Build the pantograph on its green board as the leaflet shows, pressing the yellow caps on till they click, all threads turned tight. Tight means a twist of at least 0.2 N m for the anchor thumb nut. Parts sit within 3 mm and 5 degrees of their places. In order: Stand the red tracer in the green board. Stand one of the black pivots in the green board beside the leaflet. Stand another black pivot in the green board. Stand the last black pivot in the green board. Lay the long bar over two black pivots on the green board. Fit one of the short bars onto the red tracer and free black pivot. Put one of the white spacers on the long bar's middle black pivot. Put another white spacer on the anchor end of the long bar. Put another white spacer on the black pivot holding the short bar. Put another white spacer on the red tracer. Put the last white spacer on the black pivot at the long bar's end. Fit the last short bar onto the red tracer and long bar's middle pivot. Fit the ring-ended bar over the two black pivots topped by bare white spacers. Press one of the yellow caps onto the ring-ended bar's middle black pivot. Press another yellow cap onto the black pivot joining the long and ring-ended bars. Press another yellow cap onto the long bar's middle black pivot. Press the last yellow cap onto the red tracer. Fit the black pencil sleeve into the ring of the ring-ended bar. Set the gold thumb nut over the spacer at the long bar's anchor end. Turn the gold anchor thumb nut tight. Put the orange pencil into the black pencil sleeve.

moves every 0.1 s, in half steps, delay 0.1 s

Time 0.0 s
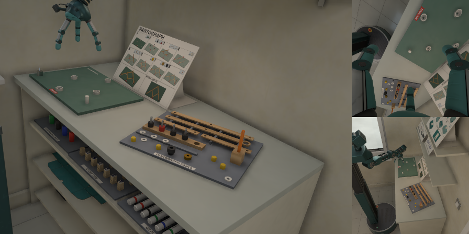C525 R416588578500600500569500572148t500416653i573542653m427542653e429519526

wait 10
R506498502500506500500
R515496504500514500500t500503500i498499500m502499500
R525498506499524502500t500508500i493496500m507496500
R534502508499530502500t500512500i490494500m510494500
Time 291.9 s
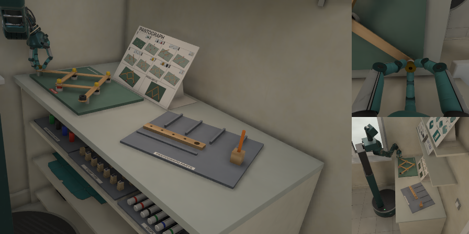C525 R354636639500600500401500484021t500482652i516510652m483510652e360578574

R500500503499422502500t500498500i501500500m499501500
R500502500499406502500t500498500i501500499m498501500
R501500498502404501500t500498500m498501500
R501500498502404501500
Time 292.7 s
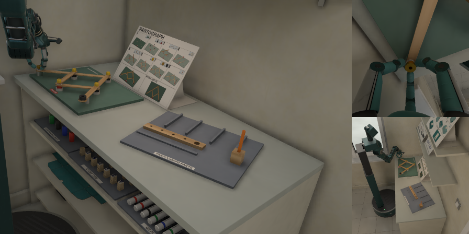C525 R354636639500600500495500400028t500478652i519511652m480511652e370592559

hold
R501502498500502500500t500504501i496497500m500500499
R501502498500512500500t500504501i499500500m499500500
R501502498498542499500t500502499i495497498m506497498
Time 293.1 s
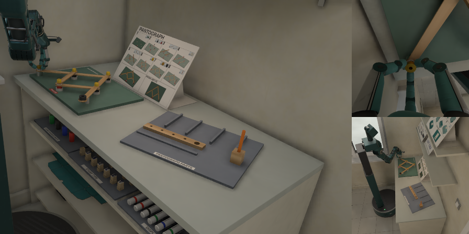C525 R355636639500600501501501400023t500482653i517510653m481511653e370593559

R501502498498576499500t500507496i490494495m513493495
R498502499500592500500t500511493i485491491m518490491
R500500500500596500500i487493492m515491492
R500498500500596500500t500511494i485492492m516491491
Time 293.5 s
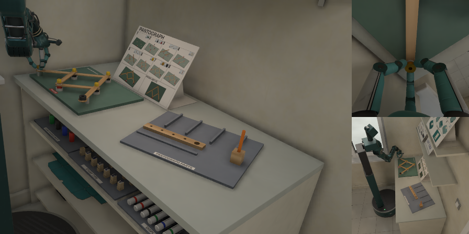C525 R355636639500600500448500415020t500482652i515509652m483510652e367591561

R499498502500596500500t500512494m517490491
R499498502500596500500
R499498502501588498500t500509496i488493494m513492494
R500498503500552497500t500503499i496498498m504497498
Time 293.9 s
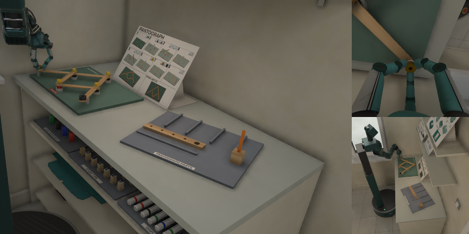C525 R355636639499600500405500470020t500482652i516509652m483510652e361582570

R500498503500510500500t500499500i500500499m499500500
R500498503499460502500t500499500i501500500m499501500
R499500502499422502500t500498500i501500500m498501500
R500500500500406500500t500497500i501500500m498501500
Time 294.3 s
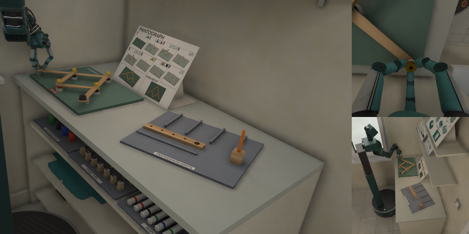C525 R354636639500600499407500464024t500481652i518510653m482510652e360580572

R501500498502404501500i501500499
R501500498502404501500
R503502500500404500500i501501500
R502500501500404500500t500499500i502501500
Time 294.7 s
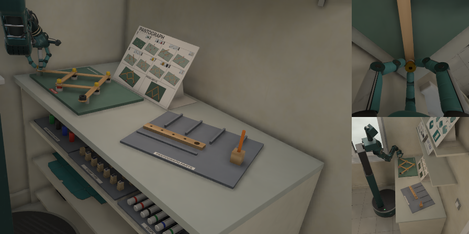C525 R354636639500600500453500412028t500478652i519511652m480511652e365589563

R502500501502410501500t500502500i499499500m502499500
R500500500502446501500t500504500i497498500m504498500
hold
R501500498500502500500t500504501i497498501m499500500
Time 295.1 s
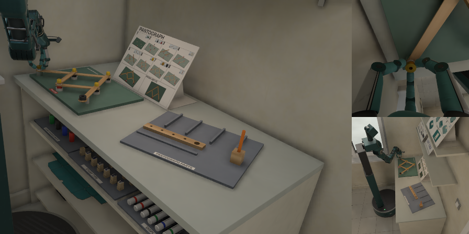C525 R354636639500600500503500400025t500481652i518510652m482511653e370593559

R501502498500512500500t500499500i499500500m502499499
R501502498498542499500t500504498i494496497m509495496
R501502498498576499500t500508496i489494494m514492494
R500500500500592500500t500510496i489494494m513492494
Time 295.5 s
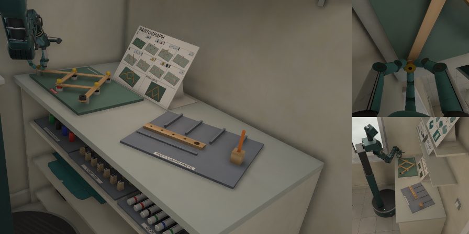C525 R355636639500600500481499402022t500481652i516509652m483510652e369592559

R499498502500596500500t500509496
R499498502501596498500t500510495i489494494m514492493
R500498503501594498500t500511494i487493493m515491492
R500498503500594500500t500512494i486492492m516490491
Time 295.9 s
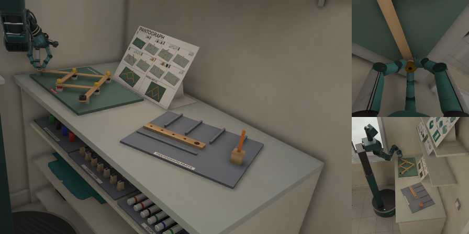C525 R355636639500600500416500446020t500482652i516509652m483510652e362585568

R500498503500588500500
R500498503500556500500t500511495
R500498503500520500500
hold
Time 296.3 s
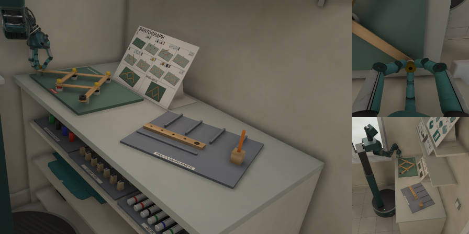C525 R354636639500600500401500486020t500483652i516509652m484509652e360578574

R502498501500500500500
hold
Rt500509496i489494494m512493494
R500498503500496500500t500503499i496498499m504497499
R500498503502488501500t500499500i501500500m499500500
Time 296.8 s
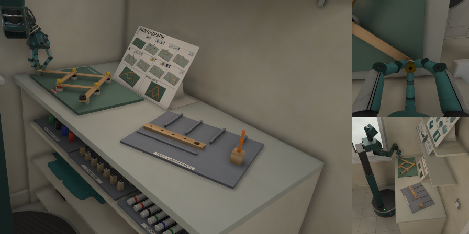C525 R354636639501600500401501486020t500482652i516509652m483510652e359577575

R500498503500456503500t500499500
R500500503499422502500t500498499i501501499m499501499
R500502500500406500500t500498499i501501499m498501499
R501500498502404501500t500498500m498501500
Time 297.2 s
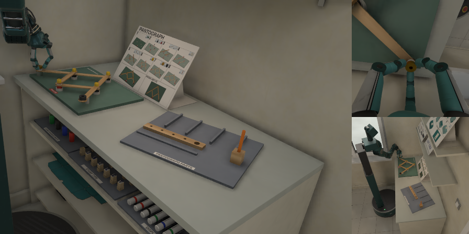C525 R354636639500600500410500456025t500480652i519511652m482510652e361582570

R501500498502404501500
R501500498500404500500
R500500500500404500500t500499500i501501500
R502500501500410500500t500501501i499500501m502499501
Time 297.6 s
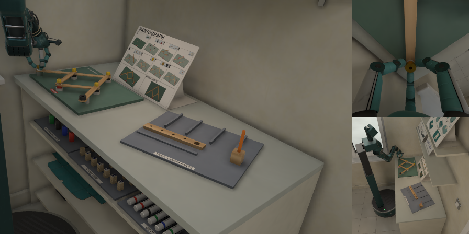C525 R354636639500600500462500408028t500478652i519511652m480511652e367591561

R502500501502446501500t500503501i497499501m504498501
Rt500504501m504498500
R501500498500502500500t500505500i496498500m501500499
R501502498498512499500t500506500i495497500m500500499
